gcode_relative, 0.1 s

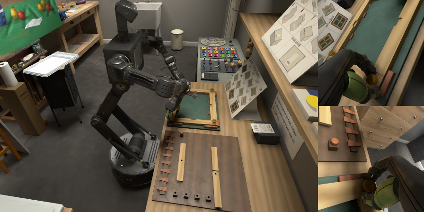R 358 -184 50, -1 0 -100, -60 -80 1, 31, tips 15 24 124, 24 69 125, 6 70 125, -10 40 65, -21 39 59. L 343 173 52, -1 0 -100, -83 56 0, 31, tips 15 -24 124, 24 -70 125, 6 -71 126, -10 -40 66, -21 -39 59. Base. Camera 470 -1186 926, -16 77 -61, 98 18 -3

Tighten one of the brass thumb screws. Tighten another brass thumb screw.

T1 G91 G1 X0.2 Y0.2 Z-0.4 A0.0 B0.0 C0.5 S30.9
T2 G91 G1 X0.0 Y0.0 Z0.0 A-0.1 B0.0 C0.3 S30.9
T2 M100 (middle) 1.0 0.6 -0.1
